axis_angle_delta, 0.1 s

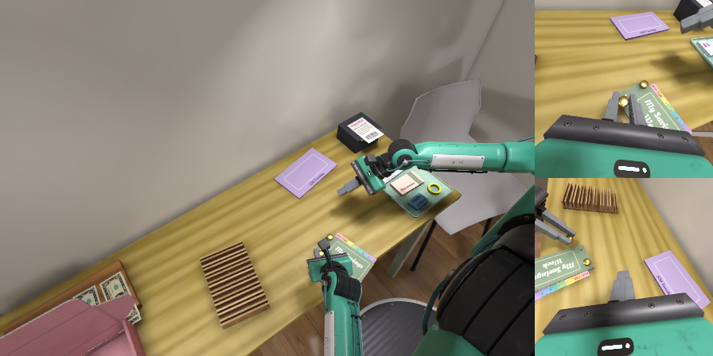R 512 -16 114, 33 70 -64, 94 -18 29, 0. L 415 150 57, 68 -35 -65, -45 -89 1, 18. Base. Camera 134 478 983, 52 -31 -80, -59 -81 -6

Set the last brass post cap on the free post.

right position: 0.0 0.0 0.0
left position: -0.4 -0.1 -0.5; rotation: -0.09 -0.03 -1.00 1.0; gripper: 0.0
base: 0.0 0.0 0.0
